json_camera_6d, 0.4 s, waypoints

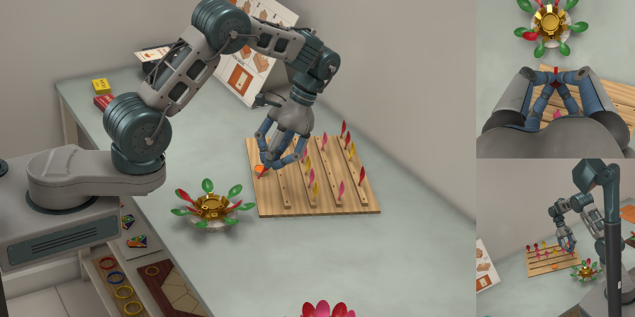R 78 5 1824, -40 86 33, 38 -18 91, 8, tips 0 -14 156, 14 0 156, 0 13 156, -14 0 156. Base. Camera 1085, 1 -85 -53
{"arm": {"position": [0.078, 0.005, 1.824], "rotation": [-0.836, -0.486, 0.255, 0.379, -0.175, 0.909], "gripper": 0.008, "thumb": [0.000, -0.014, 0.156], "index": [0.014, 0.000, 0.156], "middle": [0.000, 0.013, 0.156], "ring": [-0.014, 0.000, 0.156]}, "base": [0.000, 0.000, 0.000]}

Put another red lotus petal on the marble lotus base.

{"arm": {"position": [0.021, 0.052, 1.815], "rotation": [-0.800, -0.579, 0.154, 0.264, -0.111, 0.958], "gripper": 0.000, "thumb": [0.000, -0.011, 0.155], "index": [0.010, 0.000, 0.154], "middle": [0.000, 0.008, 0.153], "ring": [-0.007, 0.000, 0.154]}, "base": [0.000, 0.000, 0.000]}
